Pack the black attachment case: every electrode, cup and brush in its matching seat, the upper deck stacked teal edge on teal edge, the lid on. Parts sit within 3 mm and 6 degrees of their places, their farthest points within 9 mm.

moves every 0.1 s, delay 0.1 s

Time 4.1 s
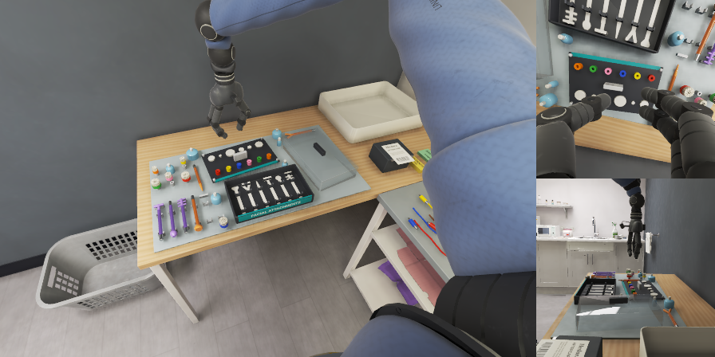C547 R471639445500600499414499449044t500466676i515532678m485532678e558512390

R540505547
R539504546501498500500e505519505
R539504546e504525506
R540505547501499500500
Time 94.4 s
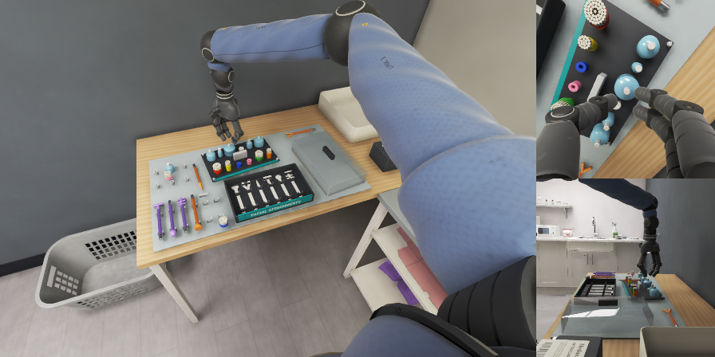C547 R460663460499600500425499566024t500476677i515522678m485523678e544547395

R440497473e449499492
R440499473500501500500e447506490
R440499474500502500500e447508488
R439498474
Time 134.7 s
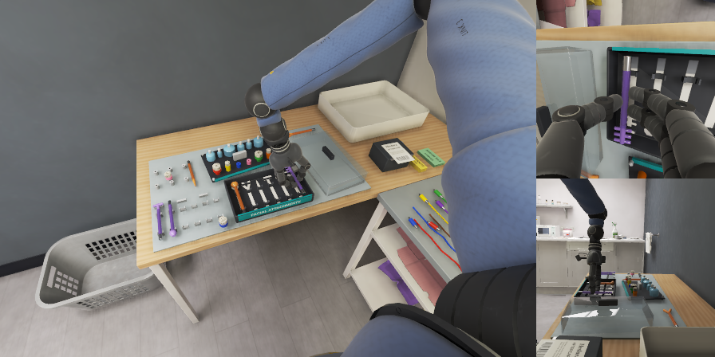C547 R527673412533594511411534469006t500484676i515513678m485513678e582523390

R499508499
R499507499500500500500
R499505499
R499504498
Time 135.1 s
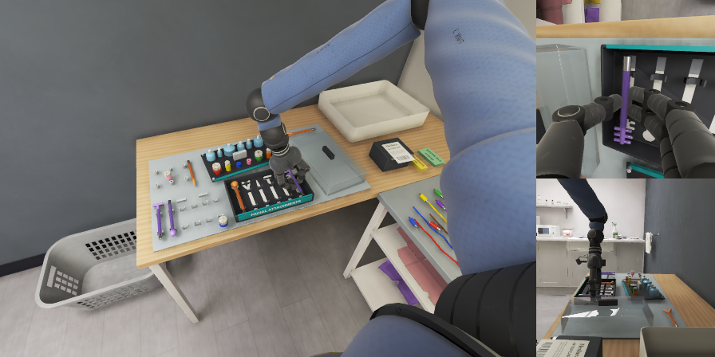C547 R527676412532594511411534469006t500484676i515513678m485513678e583528391

R500503498
R500501499
hold
hold
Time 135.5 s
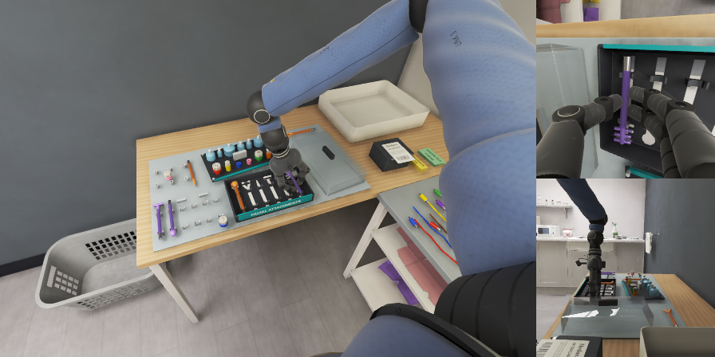C547 R527678412532594511411534469006t500484676i515513678m485513678e583529391

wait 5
Rt500503499i500497499m500497499
Rt500499500i500499500m500499500
Rt500498500i500502500m500502500
Rt500497500i500503500m500503500
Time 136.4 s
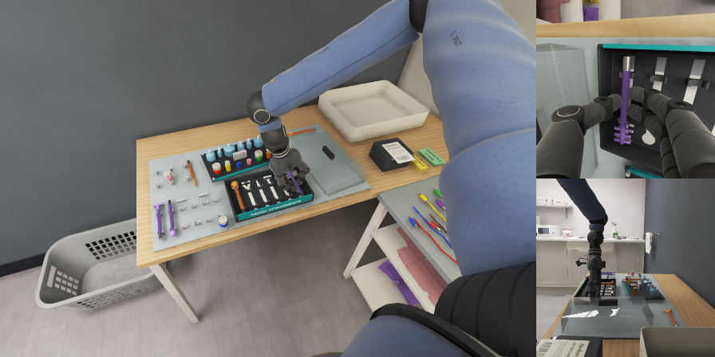C547 R527678412532594511411534469007t500483676i515513678m485513678e583529391

Ri500503500m500503500
hold
Rt500501500i500502500m500502500
Rt500501500i500502500
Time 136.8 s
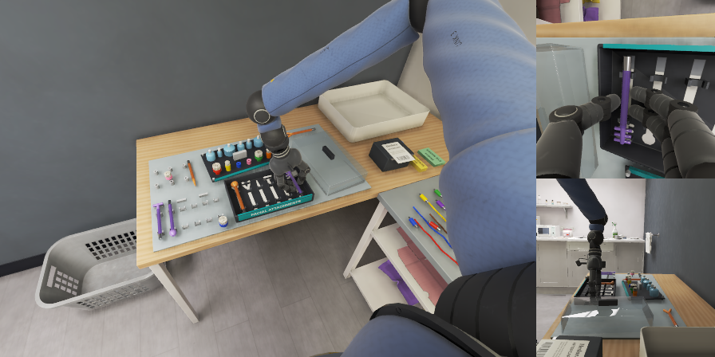C547 R527678412532594511411534469013t500481677i515516678m485516678e583529391

R500494498
R500488498t500499500m500501500
R499480499t500499500
R497473499
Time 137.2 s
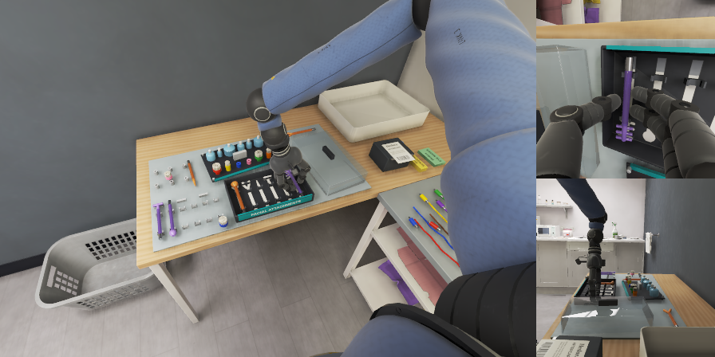C547 R527676412532594511411534469014t500481676i515518678m485517678e583528390

R491474496500500501500
R481484493499500503500e496491499
R468493488498500504500
R454497484497500506500
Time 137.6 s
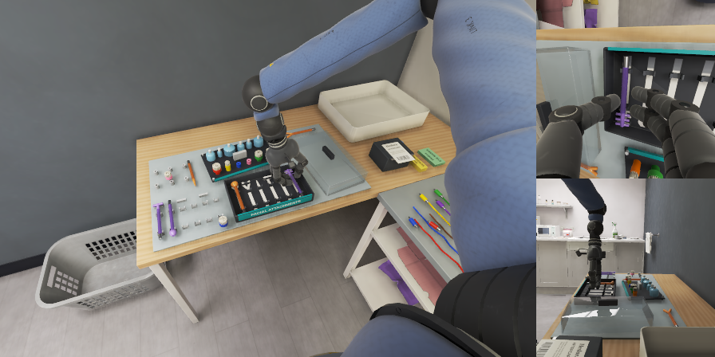C547 R521667410529595511410531469015t500481676i515518678m485518678e584523389

R445498481497500508500
R442498480497500509500e477506505
R441498480497500509500
R440498479497500509500
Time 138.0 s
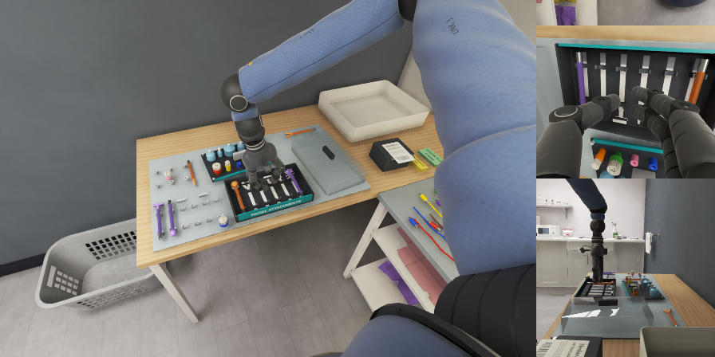C547 R499667403519598507408520468015t500481676i515518678m485518678e575524391

R440499479497500509500e476512505
R440499480497500509500e475509504
R439499480496500509500e476511504
R440499480496500510500e476514503
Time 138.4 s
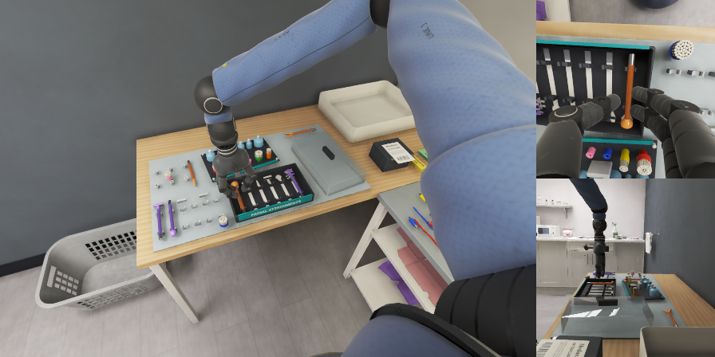C547 R474667394507600502406508467015t500481676i515518678m485518678e563527393

R441498479497500510500e478514503
R441499479497500510500e475516502
R440498480497501509500e475516502
R440499480497500509500e473517501
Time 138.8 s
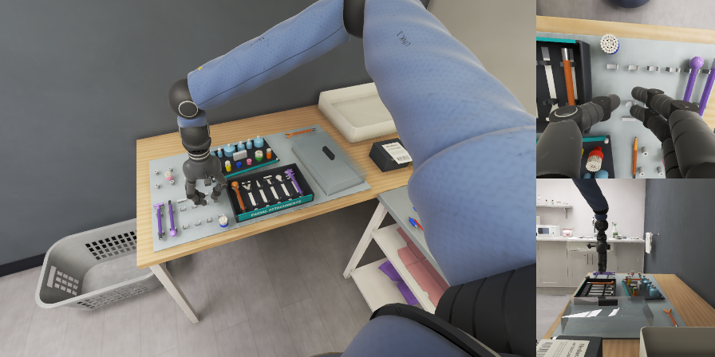C547 R452667387496600498406496467015t500481676i515518678m485518678e552532394

R443501481497500509500e476518501
R449507482498500509500e479522501
R459511486498500507500e483522501
R473512490499500505500e487519500
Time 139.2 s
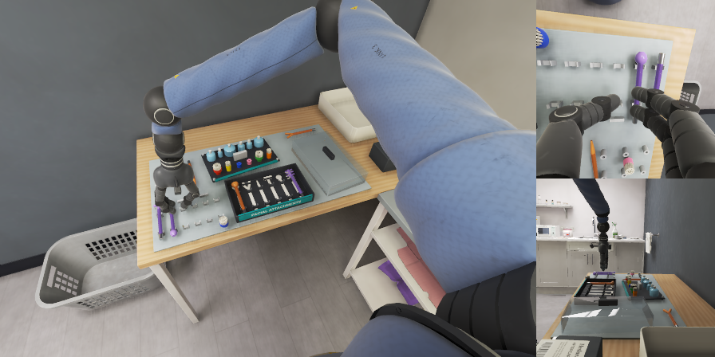C547 R428668379485599494407484468015t500481676i515518678m485518678e540538395

R486510495
R495504497500500502500
hold
R500499499
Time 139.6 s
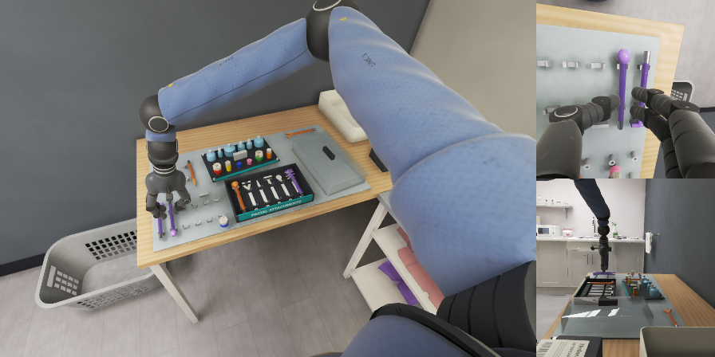C547 R421672377480598492408479468015t500481676i515518678m485518678e536543395

hold
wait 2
R500500499
hold
hold
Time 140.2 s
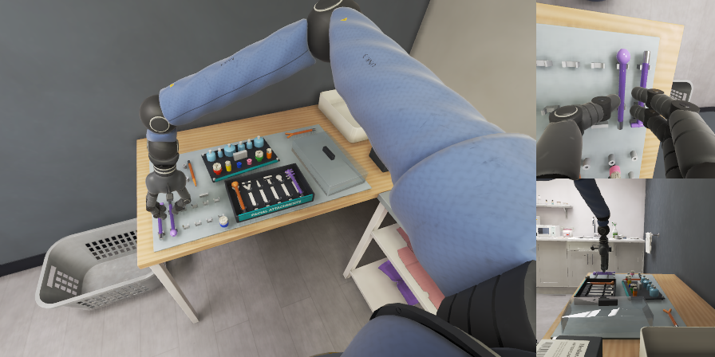C547 R420673377480598492408479468015t500481676i515518678m485518678e536544395

hold
R500503499t500499500i500501500m500501500
R500507499
R500510499
R499510499m500501500
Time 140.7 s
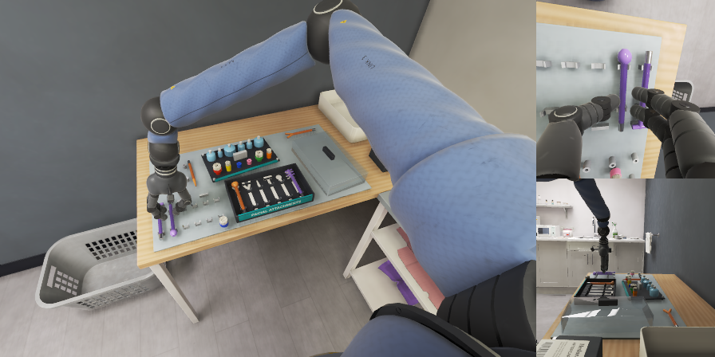C547 R421674377480598492408479468016t500480677i515518678m485518678e536545395

R499509499
R500508499
R500505498
R500503498
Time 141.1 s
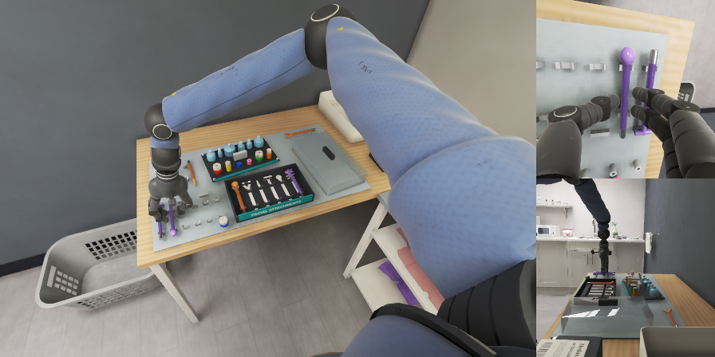C547 R421679377480598492408479468017t500480677i515519678m485519678e536548395

hold
R499499499
hold
hold
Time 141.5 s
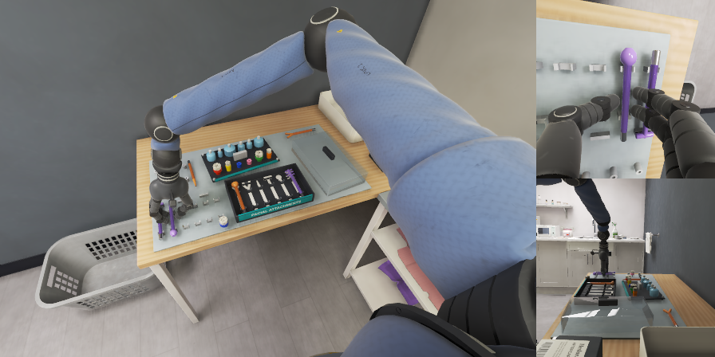C547 R421680377480598492408479468017t500480676i515519678m485519678e536549395

Rt500504500i500495500m500495500
Rt500505500i500494500m500494500
hold
Rt500505500i500494500m500494500
Rt500501499i500498499m500498499
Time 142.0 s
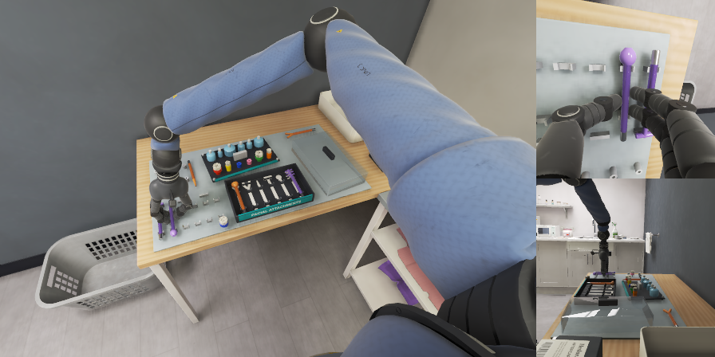C547 R421680377480598492408479468009t500483677i515514679m485515679e536549395

Rt500504498i500496498m500496498
Rt500507497i500494497m500495497
Ri500495498
R500498499i500495498m500495498
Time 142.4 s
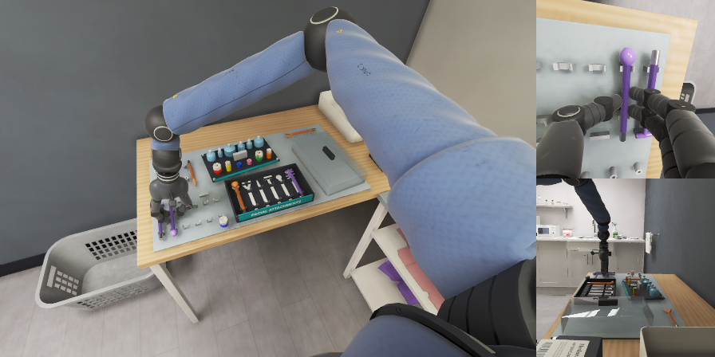C547 R421680377480598492408479468007t500484676i515513678m485514678e536549395

R500493499
R500486499e499490499
R504474501500495499500
R511467503500489499500
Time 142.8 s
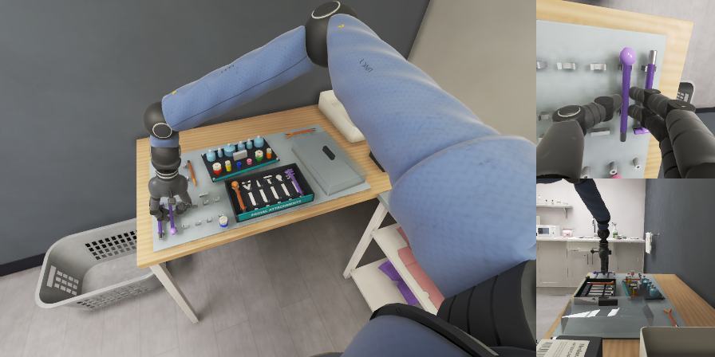C547 R421676377480598492408479468007t500484676i515513678m485514678e536546395

R522469508501479499500
R532478511501470498500e517472499
R539488514501463498500e515473498
R542495515502459498500e512475497
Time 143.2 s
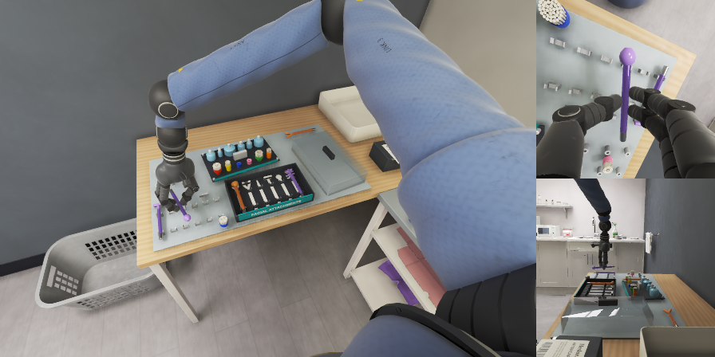C547 R429666380484598489420481443007t500484676i515513678m485514678e542535394

R545499515503458498500e509477496
R545499515503457498500e509476496
R545499515503457498500e506475495
R545499514503457498500
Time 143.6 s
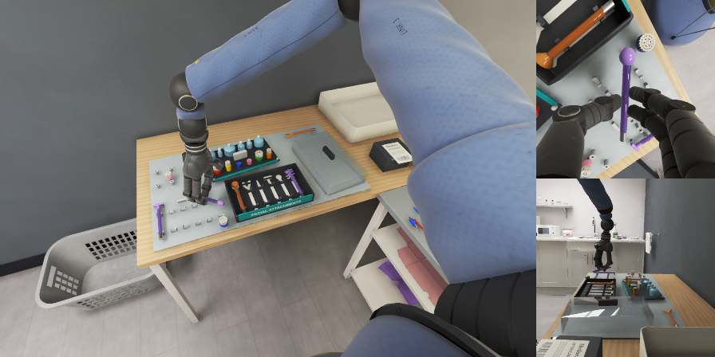C547 R448665386494599486466484407007t500484676i515513678m485514678e548524393

R544498514503457499500
R545498515503457500500
R546498515503457500500e515478494
R545498514503457501500e516478493
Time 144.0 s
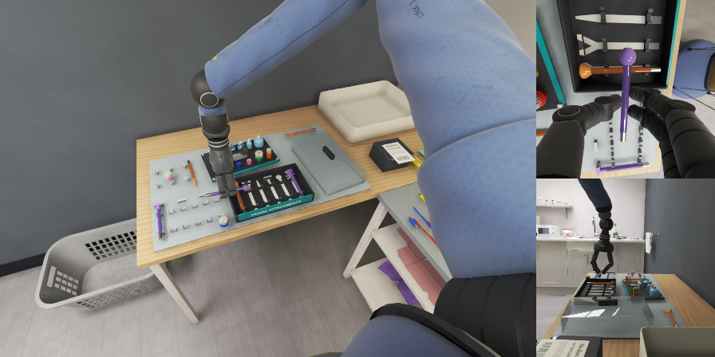C547 R470665394503599489534489407007t500484676i515513678m485514678e553514391

R545498514503457501500e519479493
R546499514503457501500e523483493
R545498514502458502500e527485493
R545498515502458502500e532489493
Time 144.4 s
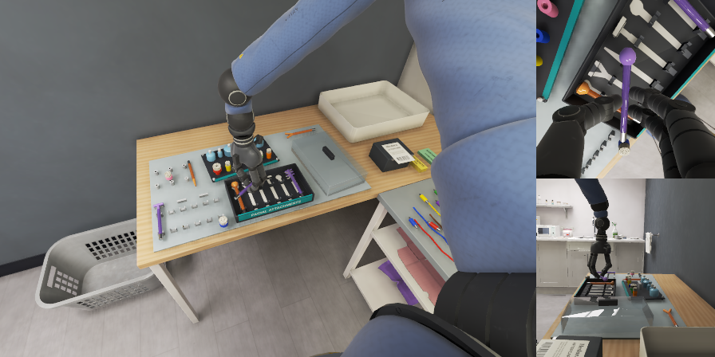C547 R489665401505600496582494444007t500484676i515513678m485514678e562505387

R544498514501459502500e541497494
R543500513501460502500e550510496
R540503513501463502500e557522497
R536508511500466502500e558534498
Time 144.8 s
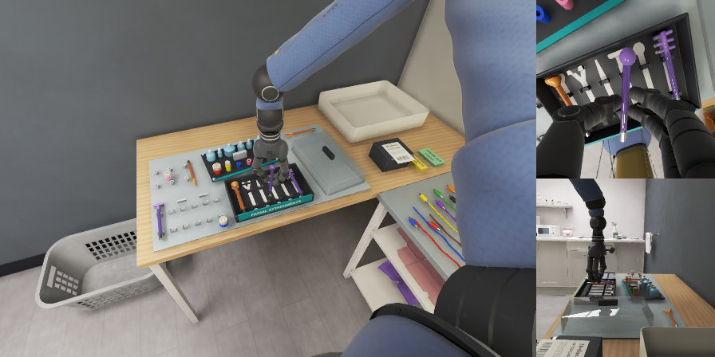C547 R507665407502600500600498498007t500484676i515513678m485514678e579503384

R528512508500474501500e548537499
R518512505500483500500e533532500
R507507502500491500500e515520501
R501501500e506510501
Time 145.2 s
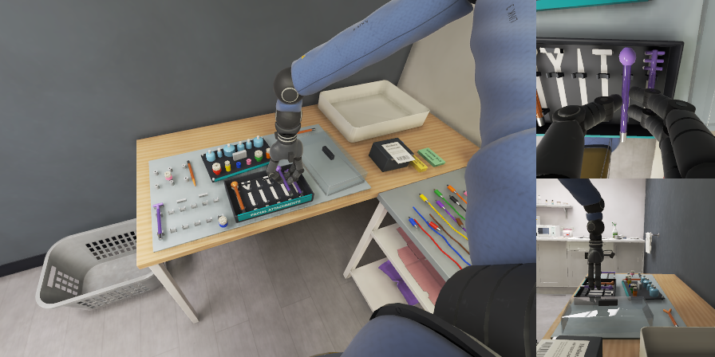C547 R516670410500600500596500529007t500484676i515513678m485514678e598516383

Re500504501
hold
hold
R500499499
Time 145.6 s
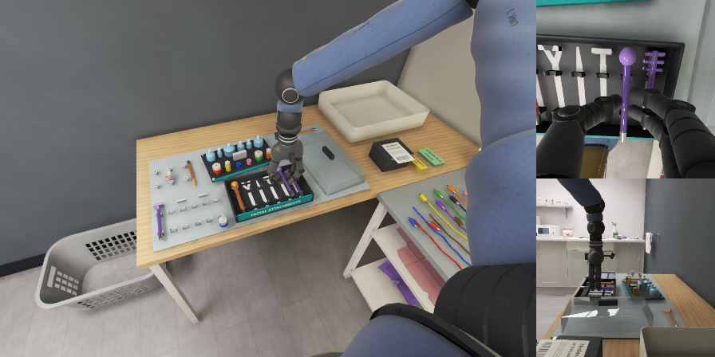C547 R517670411500600499595500532007t500484676i515513678m485514678e600517384

R500500499
R500503499e502510502
R500506499e503517503
R500509499e504519503
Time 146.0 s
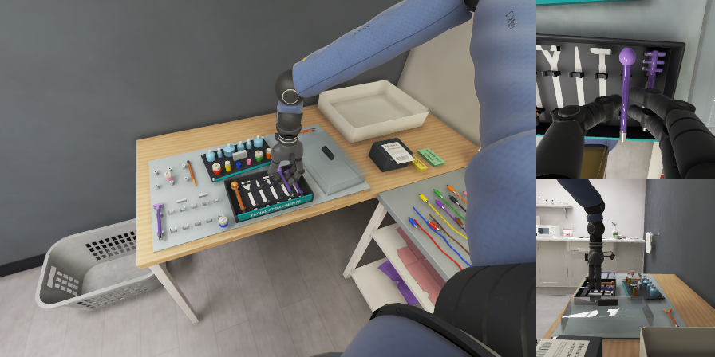C547 R517671411500600499595500532007t500484676i515513678m485514678e600519384

R500510499e503520503
R499508499e505519502
R500507499e504518502
R500506499e506517501
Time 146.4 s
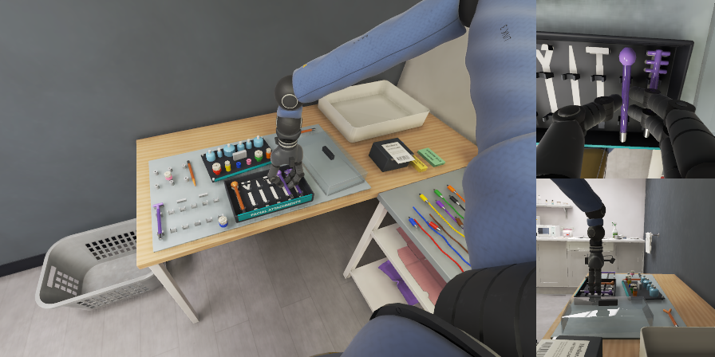C547 R517676411500600499595500532007t500484676i515513678m485514678e602525385

R500504499e505516501
R499502499e504516501
R499500499e505512500
Re503508500
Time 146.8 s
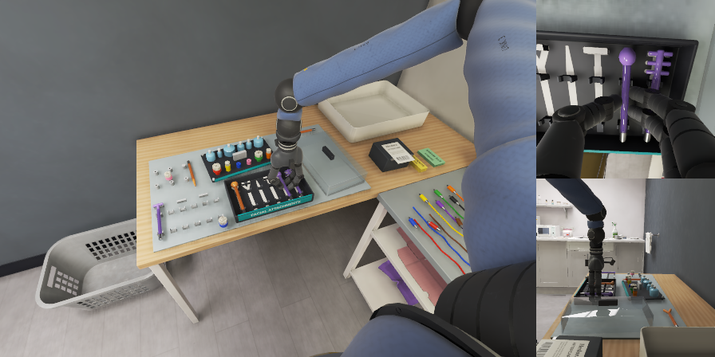C547 R517678411500600499595500532007t500484676i515513678m485514678e604531385

hold
hold
hold
R500499499t500504498i500497499m500497499
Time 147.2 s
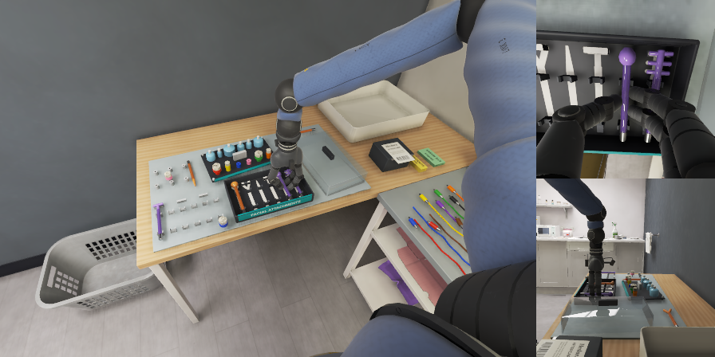C547 R517678411500600499595500532007t500484676i515513678m485514678e605532385

Rt500501500i500499500m500499500
Rt500499500i500501500m500501500
Rt500497500i500503500m500503500
Ri500503500m500503500
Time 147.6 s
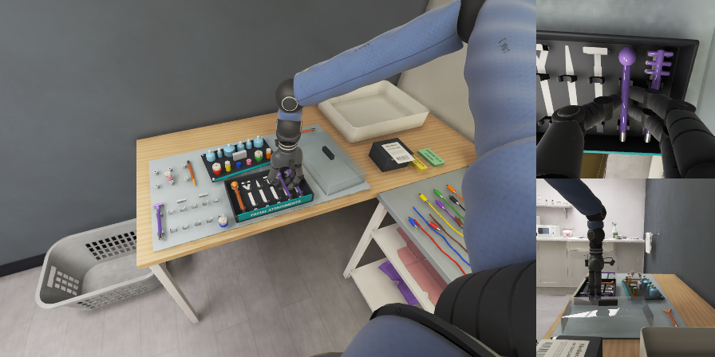C547 R517678411500600499595500532009t500483677i515514678m485515678e605532385

hold
hold
Ri500502500m500501500
R499495498
R499489498e508509498
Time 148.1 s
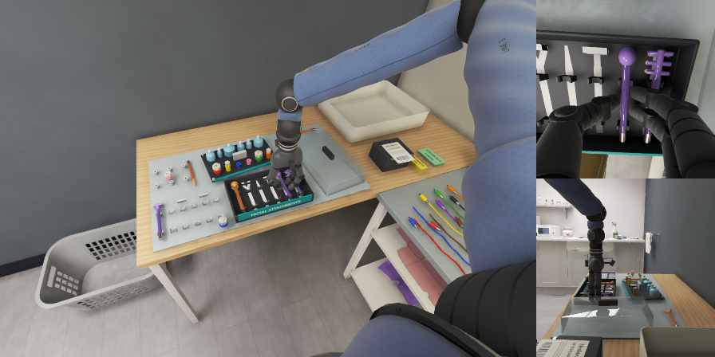C547 R517678411500600499595500532014t500481677i515517678m485517678e605532385

R500479500e512508496
R501468504500502500500
R503463511500506500500
R505470522500512499500
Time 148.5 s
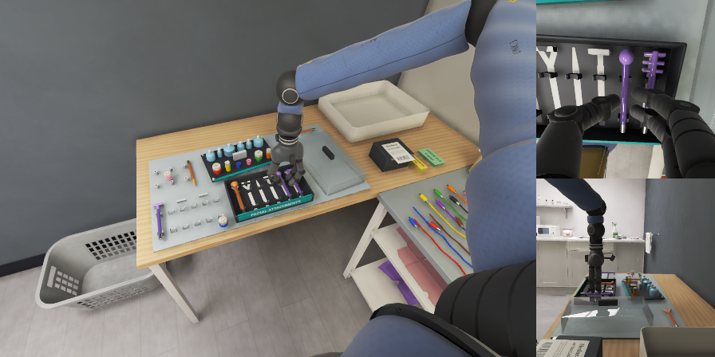C547 R518671412500600500595501531015t500481677i515518678m485518678e609532383

R508483529500516499500
R506494526500514500500
R505500517500509500500
R502500507
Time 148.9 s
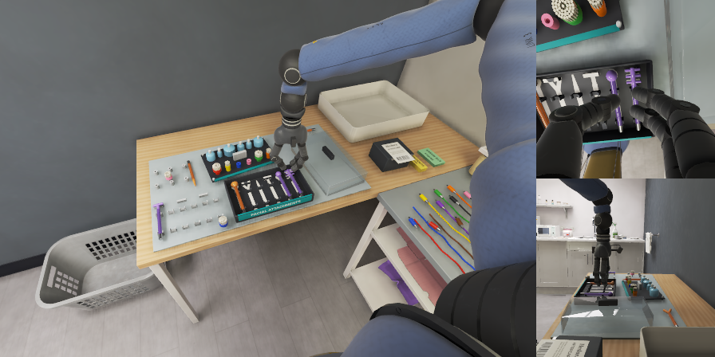C547 R520663421500600499599500515015t500481677i515518678m485518678e611530382

hold
R499498498
hold
hold
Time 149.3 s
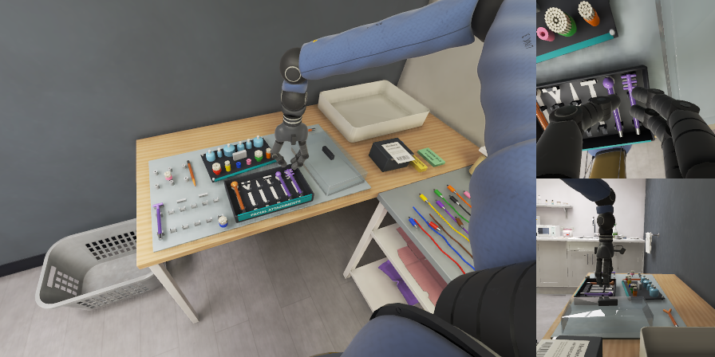C547 R521663424500600499600500510015t500481677i515518678m485518678e610531382

hold
Rt500493503i500507502m500507502
Rt500475507i500528506m500529506
Rt500445505i500553505m500553505
Rt500438498i500559499m500559499
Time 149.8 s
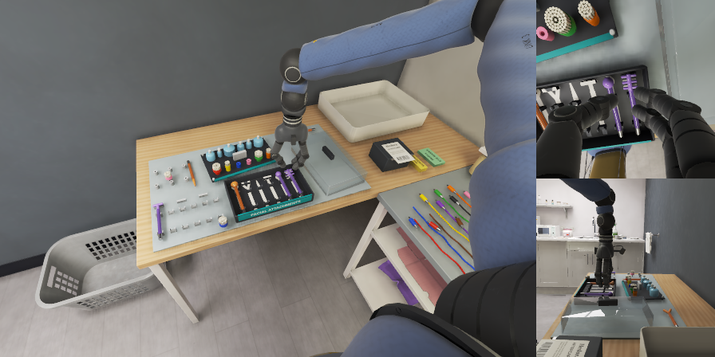C547 R521663424500600499600500510031t500473680i515526681m485526681e610531382

Rt500452493i500542494m500543494
Ri500526493m500527493
Rt500490496m500513496
hold
